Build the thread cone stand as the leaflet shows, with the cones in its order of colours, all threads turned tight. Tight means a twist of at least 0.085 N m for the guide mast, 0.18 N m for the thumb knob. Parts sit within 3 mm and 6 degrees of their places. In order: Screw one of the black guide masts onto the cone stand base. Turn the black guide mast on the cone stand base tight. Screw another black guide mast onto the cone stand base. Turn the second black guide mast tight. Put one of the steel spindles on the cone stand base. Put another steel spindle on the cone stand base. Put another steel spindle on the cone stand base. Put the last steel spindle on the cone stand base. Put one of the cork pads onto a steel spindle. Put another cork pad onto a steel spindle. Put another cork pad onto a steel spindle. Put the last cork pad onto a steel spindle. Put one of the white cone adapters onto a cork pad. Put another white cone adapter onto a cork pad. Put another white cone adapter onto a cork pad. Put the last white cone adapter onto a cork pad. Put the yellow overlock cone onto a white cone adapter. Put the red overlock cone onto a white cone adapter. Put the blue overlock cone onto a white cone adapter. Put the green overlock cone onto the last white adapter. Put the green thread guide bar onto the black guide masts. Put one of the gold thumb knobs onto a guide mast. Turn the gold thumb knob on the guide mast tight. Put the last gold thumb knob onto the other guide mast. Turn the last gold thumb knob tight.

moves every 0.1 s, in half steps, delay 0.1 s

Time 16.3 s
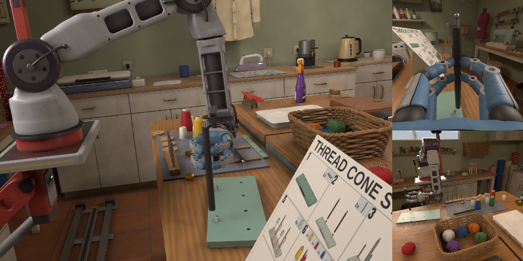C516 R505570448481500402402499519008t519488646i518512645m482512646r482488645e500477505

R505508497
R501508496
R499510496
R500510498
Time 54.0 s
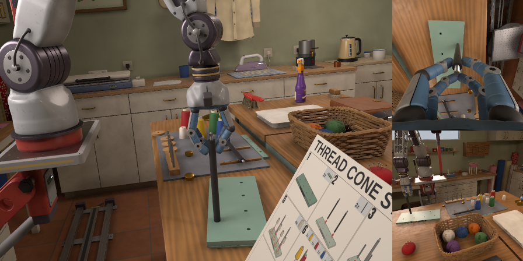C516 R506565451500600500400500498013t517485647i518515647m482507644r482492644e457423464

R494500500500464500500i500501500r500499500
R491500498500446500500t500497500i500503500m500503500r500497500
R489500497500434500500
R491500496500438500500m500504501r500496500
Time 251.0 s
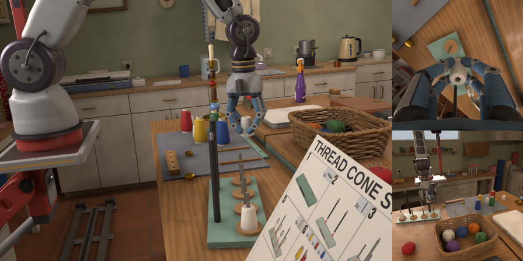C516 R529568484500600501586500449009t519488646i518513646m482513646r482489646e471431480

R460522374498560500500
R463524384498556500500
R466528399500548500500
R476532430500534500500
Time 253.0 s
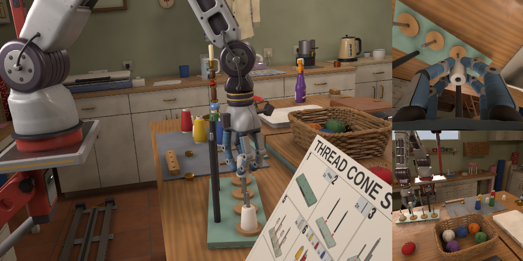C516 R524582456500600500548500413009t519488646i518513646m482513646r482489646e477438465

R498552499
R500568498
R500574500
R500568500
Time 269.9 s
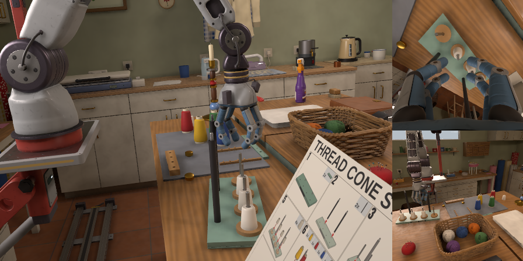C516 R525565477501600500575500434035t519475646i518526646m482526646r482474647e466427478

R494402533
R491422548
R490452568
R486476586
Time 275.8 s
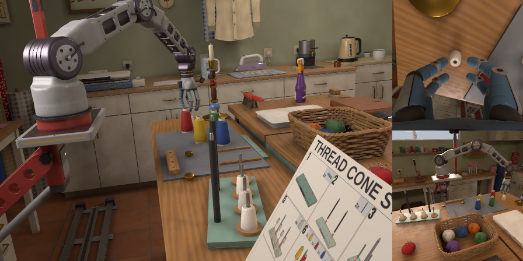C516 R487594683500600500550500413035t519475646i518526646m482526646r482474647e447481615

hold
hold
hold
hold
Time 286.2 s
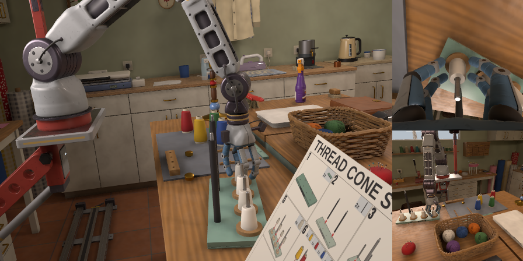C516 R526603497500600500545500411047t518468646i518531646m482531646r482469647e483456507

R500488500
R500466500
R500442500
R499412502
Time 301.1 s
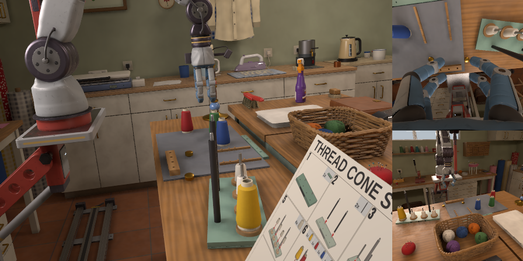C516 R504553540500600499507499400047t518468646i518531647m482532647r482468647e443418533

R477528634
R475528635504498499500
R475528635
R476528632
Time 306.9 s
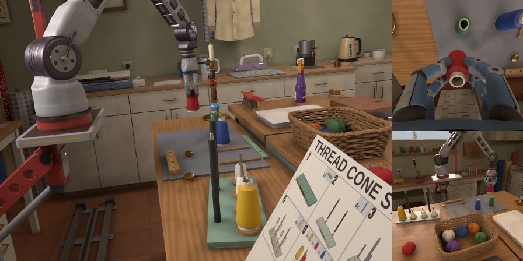C516 R495565629501600501508500400022t519481646i518519647m482519646r482480646e448437580

R564482382
R564482382
R564482380
R564482382500502500500
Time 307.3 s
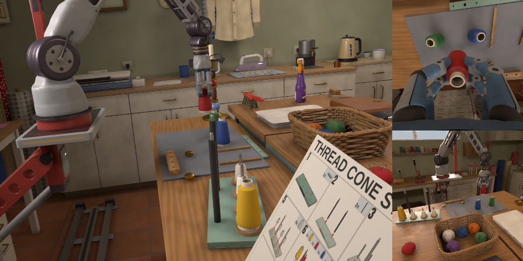C516 R508562605500600500507500400022t519481646i518519647m482519646r482480646e453432566

R562482383
R560482381
R556482380
R553486379498502501500
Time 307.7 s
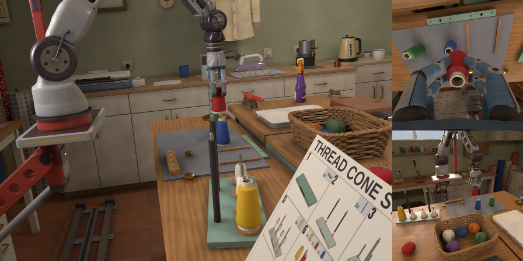C516 R521558581500600501506501400022t519481646i518519647m482519646r482480646e457430553

R544488377
R534490376
R521494373
R514496370499502498500
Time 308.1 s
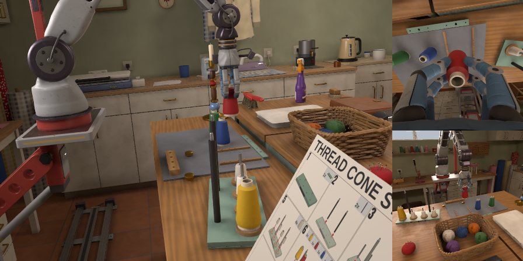C516 R528556556499600500505501400022t519481646i518519647m482519646r482480646e460429541

R505498368
R497498369
R492502366498500501500
R490502364498502501500
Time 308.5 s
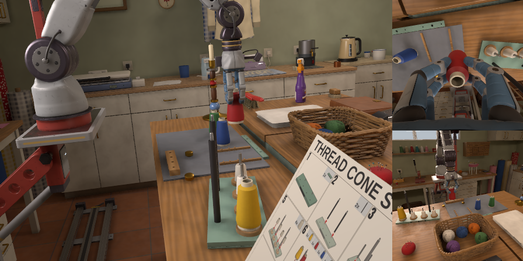C516 R528556530500600501504501400022t519481646i518519647m482519646r482480646e459428528

R490502364
R488500367
R488502367
R488502365498502501500
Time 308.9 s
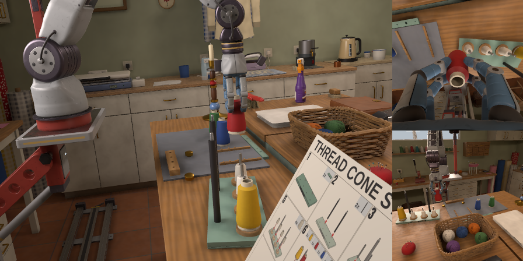C516 R526556502500600501504501400022t519481646i518519647m482519646r482480646e458428515

R488502365
R490502364
R488504367
R489506371
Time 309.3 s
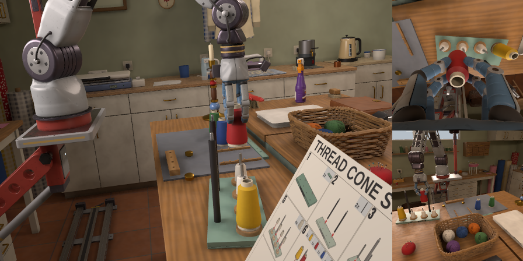C516 R524557475500600501503501400022t519481646i518519647m482519646r482480646e458431502

R490514389
R492524413498502501500
R495532448t499511496i501482493m501485494r501517493
R497532472
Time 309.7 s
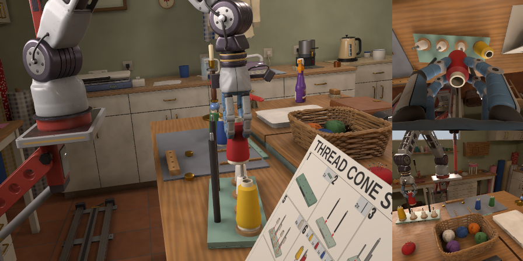C516 R522561457500600500502500400022t519481646i518519647m482519646r482480646e460436491

R499524490
R501514496
hold
hold
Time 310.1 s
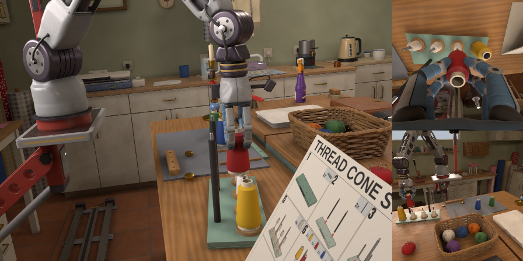C516 R522565455500600500502500400022t518481646i518519647m482520646r482480646e461438490

hold
R504500501
R510502499
R516508498
R518512497
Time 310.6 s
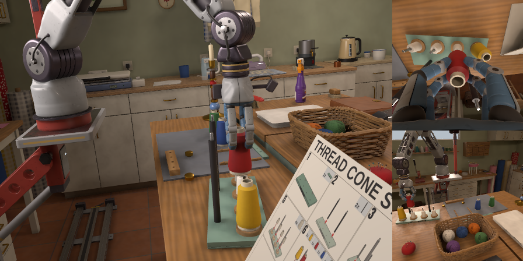C516 R524566455500600500502500400022t518481646i518519647m482520646r482480646e462439490

R514516498
R508518498
R502528499
R500544500
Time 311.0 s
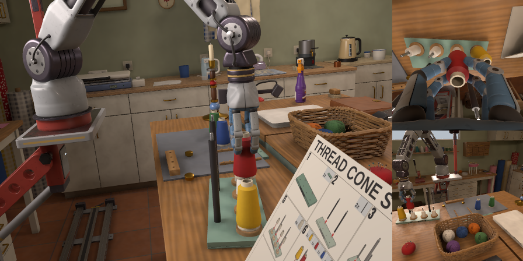C516 R526569455500600500502500400022t518481646i518519647m482520646r482480646e465442489

R498564501
R500576500
R500576500i501482493m501485494r501517494
R500564500i501482493m501485494r501517494
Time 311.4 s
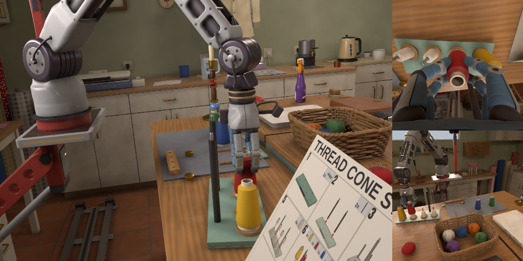C516 R526585455500600500502500400022t518481646i518519647m482520646r482480646e470450486

R500540500i501482493m501484494r501517494
R500520500i501482493m501484494r501517494
R500506500i501482493m501485494r501517494
Ri501482493m501485494r501517494
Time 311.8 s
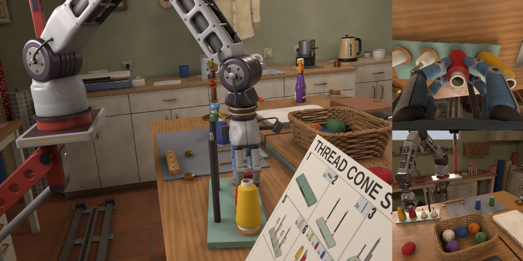C516 R525589455500600500502500400022t518481646i518519647m482520646r482480646e473453484

Ri501482493m501484494r501517494
Ri501482493m501484495r501517494
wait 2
R499498502
R499496502
R499496502
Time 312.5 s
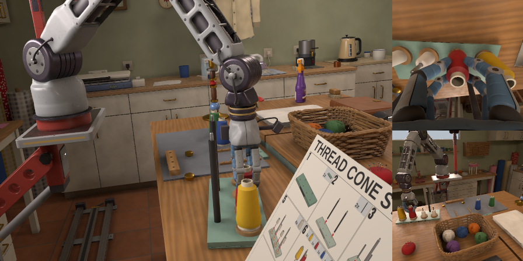C516 R525589455500600500502500400022t518481646i518519647m482520646r482480646e472453485

R499500502
hold
hold
R500500500
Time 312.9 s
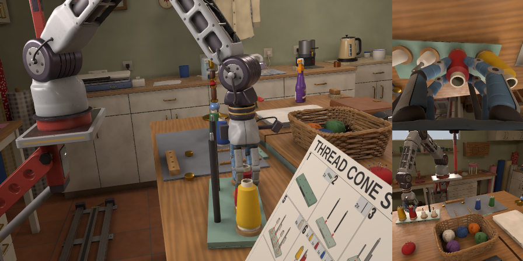C516 R525589456500600500502500400022t518481646i518519647m482520646r482480646e472453485

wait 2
R500502500t500506498i501491497m501492497r501509497
Rt500499500i500499500m500499500r500501500
Ri500501500m500501500r500499500
hold
Rt500499500i500501500m500501500r500499500
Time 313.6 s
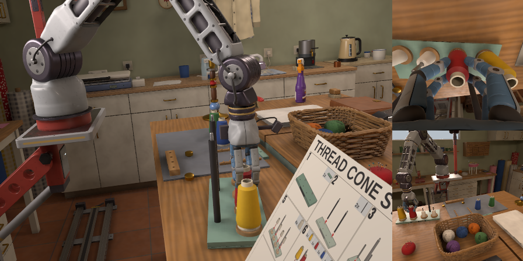C516 R525589456500600500502500400026t519479647i518521647m482521646r482478646e472453485

Rm500501500
R500498500t500495500i500505500m500505500r500495500
R500490500t500490500i500510500m500510500r500490500
R500470500t500490500i500511499m500510500r500489500
R500446500t500494500i500507499m500506500r500494500
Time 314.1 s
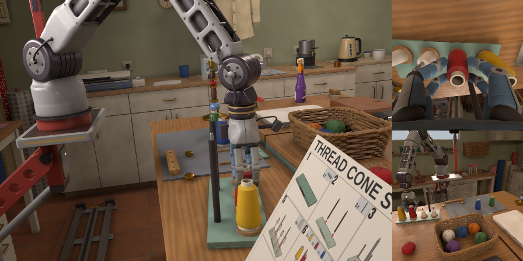C516 R525587456500600500502500400043t519470647i518529647m482530646r482470647e472451485

R499416504i500502500m500502500r500499500
R501398510
R500398523
R499412537
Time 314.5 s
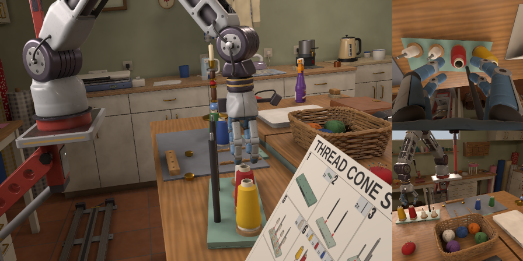C516 R525566459500600500502500400047t519468647i518532647m482532646r482468647e464441490

R498436563
R497460583
R499486606
R498500618502502499500
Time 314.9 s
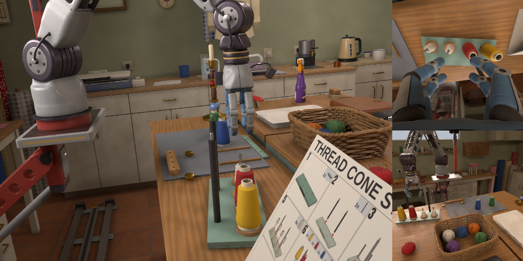C516 R524559473500600499502499400047t519468647i518531647m482532646r482468647e460433501

R498512629
R495516632
R496520635
R496520635500502500500
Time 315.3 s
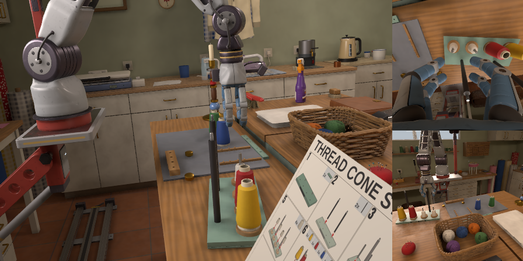C516 R524562500500600500501500400047t519468647i518531647m482532646r482468647e460430513

R498520635
R496520635
R496520635
R496520635502502499500
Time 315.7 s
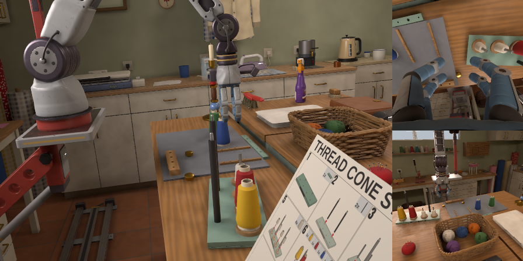C516 R523566527500600499500499400047t519468647i518531647m482532646r482468647e462430527

R498520635
R496520635
R496520635
R495518633502502499500
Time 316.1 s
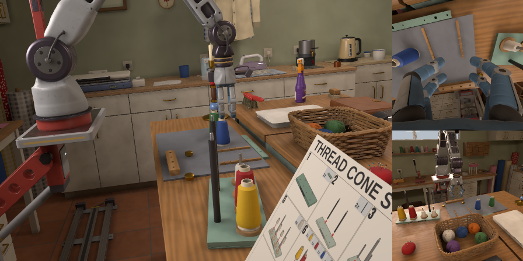C516 R522570554500600499499499400047t519468647i518531647m482532646r482468647e464433542

R496520635
R497518633
R496522629
R496522619
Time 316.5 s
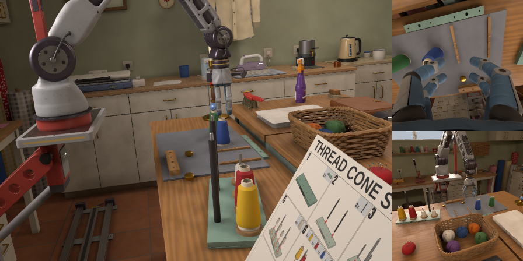C516 R521574581500600499498499400047t519468647i518531647m482532646r482468647e465438557

R497526592502502501500
R497526561
R499522529
R499514513
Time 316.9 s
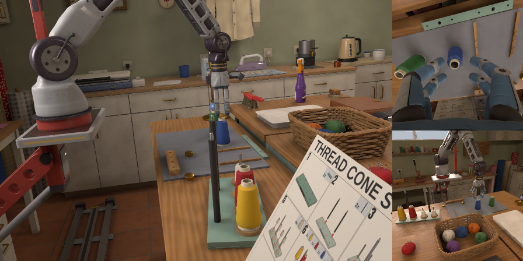C516 R520579595500600500497500400047t519468647i518531647m482532646r482468647e467444565

hold
hold
hold
R500506500
R500514500
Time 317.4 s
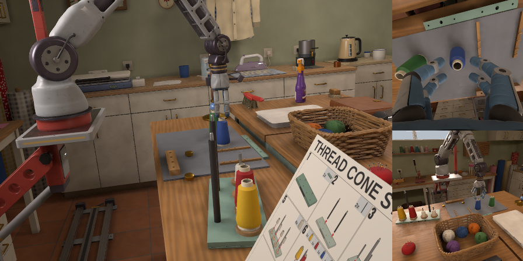C516 R521579595500600500497500400047t519468647i518531647m482532646r482468647e467444566

R498534501
R498552501
R500560500
R500552500
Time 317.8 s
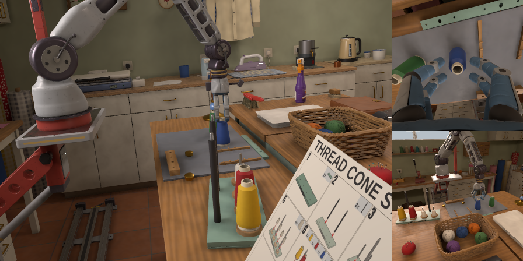C516 R520589595500600500497500400047t519468647i518531647m482532646r482468647e471450568

R500532500
R500516500
R500506500
hold
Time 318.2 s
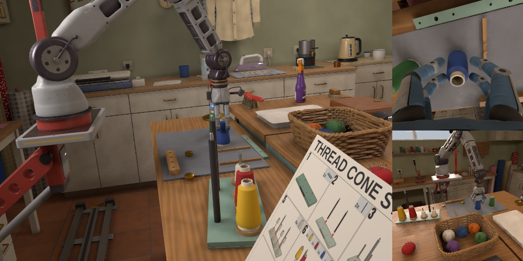C516 R520593595500600500497500400047t519468647i518531647m482532646r482468647e473453569

hold
hold
Rt500504500i500496500m500497500r500503500
Rt500505500i500495500m500495500r500505500
Rt500505500i500495500r500505500
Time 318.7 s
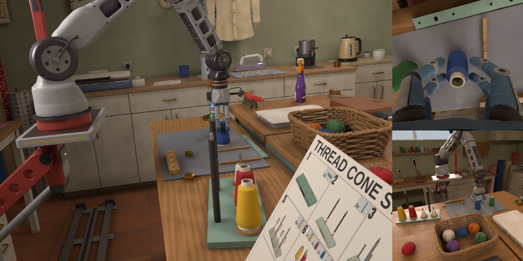C516 R520593595500600500497500400042t519471647i518529647m482529646r482471647e473453569

Rt500505500i500495500m500495500r500505500
Rt500505500i500495500m500495500r500505500
Rt500505500i500495500m500495500r500505500
Rt500505500i500495500m500495500r500505500
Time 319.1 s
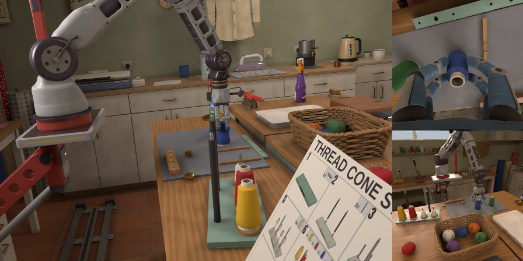C516 R520593595500600500497500400028t519478647i518522647m482523647r482477647e473453569

Rt500505500i500495500m500495500r500505500
Rt500505500i500498500m500499500r500500499
Rt500502499i500496499m500497499r500504499
Rt500506498i500489497m500490497r500511497
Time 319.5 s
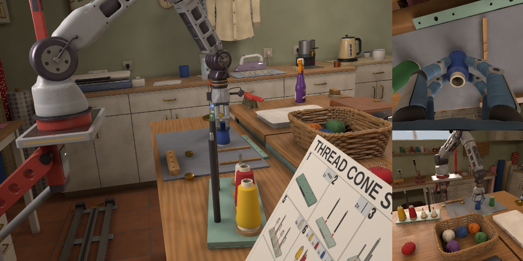C516 R520593595500600500497500400024t519481647i518521647m482522647r482478647e473453569

Rt500508497i500486495m500487496r500514496
R500498500r500512496
R500494500r500512496
R500478500i500489496
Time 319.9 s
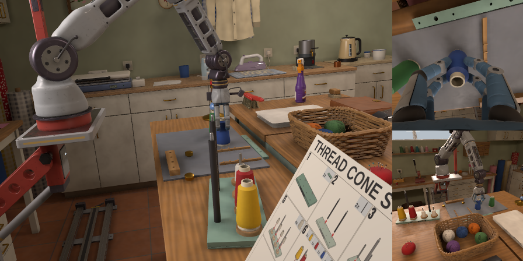C516 R520593595500600500497500400022t519481647i518519647m482521646r482479646e473453569

R500456500
R500432492
R503414479i500488496m500488496r500513496
R505412455t500509496i500486495m500487495r500515495
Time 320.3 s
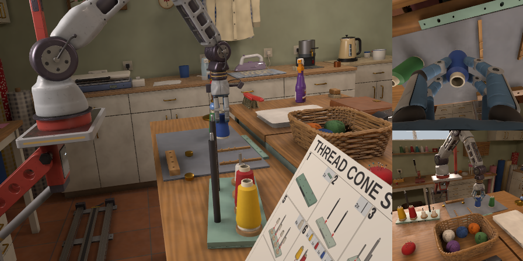C516 R521578592500600501497501400022t519482646i518519647m482520646r482479646e468445565

R509426430t500510496i500484494m500485494r500516494
R512448402498500501500i500483494m500484495r500517494
R514464381
R513474368
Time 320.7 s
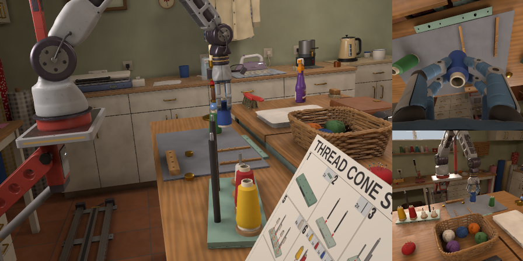C516 R523569575500600500497500400021t519482646i518519647m482520646r482479646e464436553

R514478364m500485494
R514478364
R514478364
R512478365
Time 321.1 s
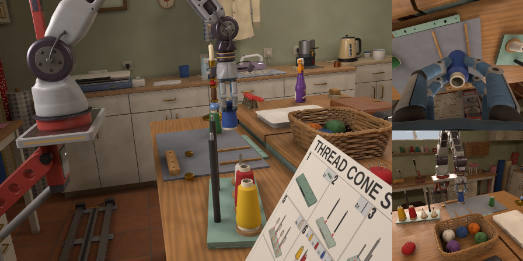C516 R525565548500600500497500400021t519482646i518519646m482520646r482479646e463431538

R512480365
R508480364
R504484365
R498484364
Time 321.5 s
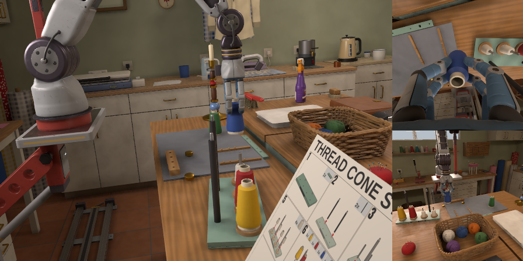C516 R527561521500600501497501400021t519482646i518519646m482520646r482479646e462430524

R493486363
R488488365
R482490366
R481498379
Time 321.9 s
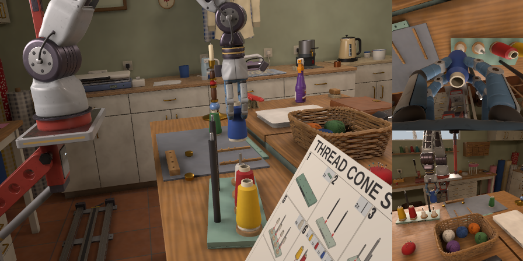C516 R525558493500600501497501400021t519482646i518519646m482520646r482479646e459430510

R484510397
R489522426
R493530456
R497528482
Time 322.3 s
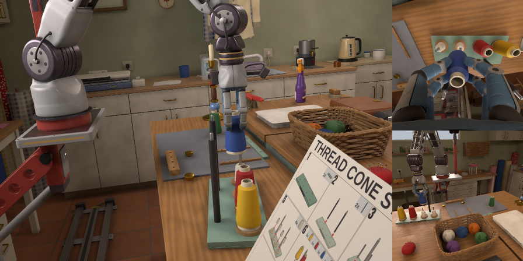C516 R523562477500600501497501400021t519482646i518519646m482520646r482479646e460432502

R498520494
hold
hold
hold
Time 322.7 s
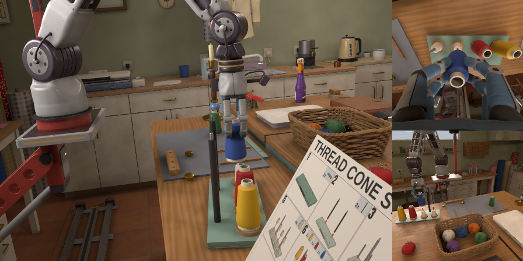C516 R522564476500600500497500400021t519482646i518519646m482520646r482479646e461434501

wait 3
R504502501
R511504501
R516508500
R518510499
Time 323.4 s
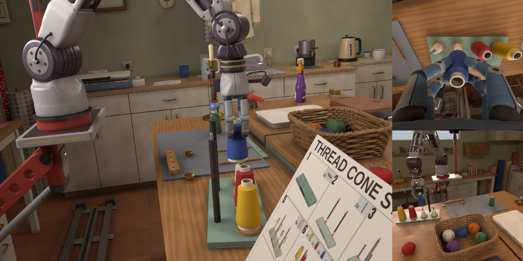C516 R524565477500600500497500400021t519482646i518519646m482520646r482479646e462435501

R513514501
R506516500
R500526500
R500542500
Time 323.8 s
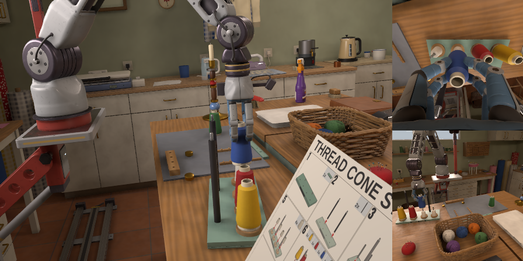C516 R526569476500600500497500400021t519482646i518519646m482520646r482479646e465437500

R500564500
R500576500
R500576500
R500562500
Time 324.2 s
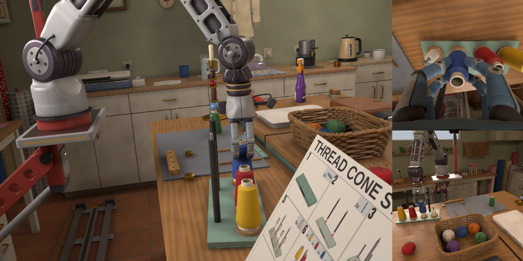C516 R526584477500600500497500400021t519482646i518519646m482520646r482479646e472445497

R500540500
R500520500
hold
R500502500
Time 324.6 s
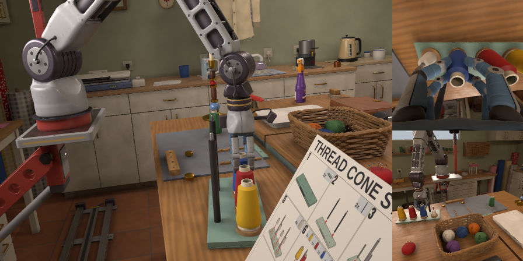C516 R526588476500600500497500400021t519482646i518519646m482520646r482479646e474449496

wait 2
R500500500t499505498i501492497m501492497r501509497
R500502500t500501500i500499500m500499500r500501500
Rt500499500i500501500m500501500r500499500
hold
Rt500499500i500500499r500499500
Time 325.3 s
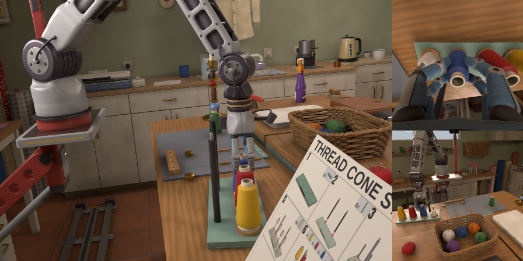C516 R526589476500600500497500400025t519480646i518521647m482522646r482478646e475449496

R500500500t500499500i500501500m500501500r500499500
R500496500t500495500i500505500m500505500r500495500
R500490500t500489500i500510500m500510500r500490500
R500468500t500489500i500510500m500510500
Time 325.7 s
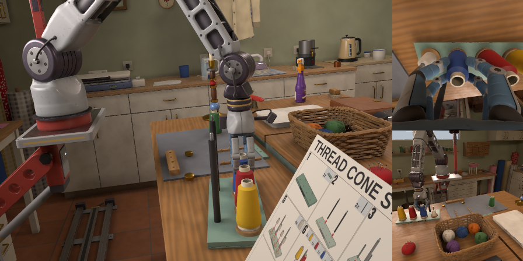C516 R526588476500600500497500400035t519475646i518526647m482526646r482473647e474448497

R501442502t499494500i500506500m500505500r500495500
R499414504r500499500
R499398511
R498398523
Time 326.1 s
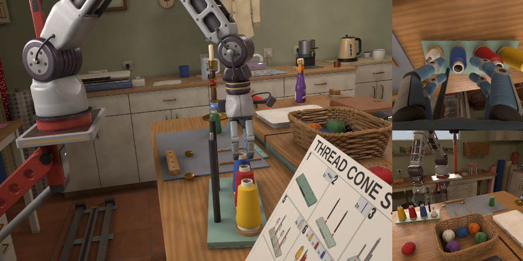C516 R526573477500600500497500400047t518469647i518531647m482532646r482468647e467439500

R498410540500498500500
R496438565
R494460586
R493486607
